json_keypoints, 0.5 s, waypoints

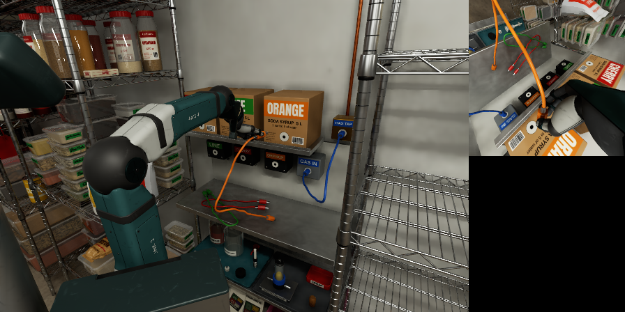R 398 -367 1250, 7 -89 -44, 87 27 -40, 14, tips 14 33 124, 24 62 126, 6 61 124. Base. Camera -401 -64 1513, 90 -24 -37, -28 -96 -4
{"arm": {"points": [389.7, -260.0, 1302.8, 383.5, -371.9, 1256.8, 413.3, -362.7, 1243.0], "thumb": [14.2, 32.6, 123.6], "index": [24.1, 62.3, 125.5], "middle": [5.6, 61.1, 124.1]}, "base": [0.0, 0.0, 0.000]}

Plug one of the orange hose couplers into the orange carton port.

{"arm": {"points": [364.0, -243.7, 1424.3, 366.8, -355.3, 1379.1, 382.8, -348.8, 1368.5], "thumb": [18.2, 51.6, 117.6], "index": [22.1, 48.3, 121.5], "middle": [5.5, 54.5, 121.3]}, "base": [0.2, 0.0, 0.000]}
